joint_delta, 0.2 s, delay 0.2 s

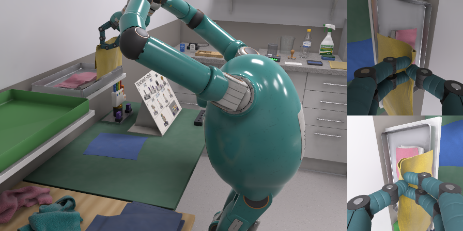R joints 122 53 -62 96 -101 97 67, 542 -82 518, 66 0 -75, -75 -1 -66, 0, tips 0 -4 141, 12 6 144, -12 3 145. L joints 122 55 -63 98 -100 97 69, 537 99 514, 65 2 -76, 76 2 65, 0, tips 0 10 142, 12 -1 144, -12 0 144. Torso joints 469. Base. Camera -131 1350 776, 27 -89 -36, -95 -31 3

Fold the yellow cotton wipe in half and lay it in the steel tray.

R502449480347447443399500t500518490i500484492m500482489 L499450481353445445403500t500481490i500517491m500515491 B500500500
